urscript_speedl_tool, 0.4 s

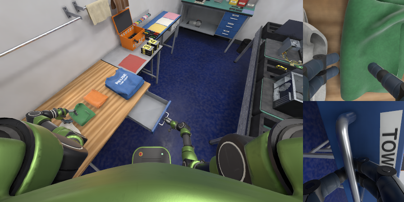R 127 959 344, -71 31 63, -23 -95 21, 0, tips 0 -5 141, 12 -5 142, -12 -3 143. L -656 806 302, 9 99 13, 56 -16 81, 44, tips 0 31 146, 12 -30 147, -12 -30 147. Base. Head 0 60. Camera 1682, 0 87 50, 100 0 0

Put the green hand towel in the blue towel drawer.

speedl(in_tool([0.000, 0.000, 0.000, 0.00, 0.00, 0.00]), a=5) # right
rq_move(255) # right
set_thumb([0.000, 0.000, 0.000]) # right
set_index([0.000, 0.000, 0.000]) # right
set_middle([0.000, 0.000, 0.000]) # right
speedl(in_tool([-0.004, -0.006, 0.046, 0.00, 0.00, -0.05]), a=5) # left
rq_move(166) # left
set_thumb([0.000, 0.000, 0.000]) # left
set_index([0.000, 0.000, 0.000]) # left
set_middle([0.000, 0.000, 0.000]) # left
set_base([0.000, 0.000, 0.000])
set_head([0.00, 0.00])
